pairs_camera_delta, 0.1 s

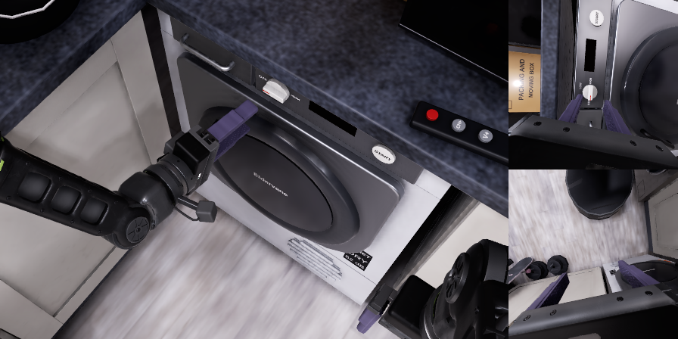R 180 208 647, -1 45 89, -81 -53 26, 110. L -17 -81 924, 64 -58 50, -23 48 85, 47. Camera 1595, 1 -45 -89

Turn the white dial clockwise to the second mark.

R: position x=+0 y=+0 z=+0 rotation rx=+0.1 ry=+0.0 rz=+0.0 | L: position x=+8 y=-6 z=+5 rotation rx=+1.0 ry=+2.0 rz=-2.7 grip=-19
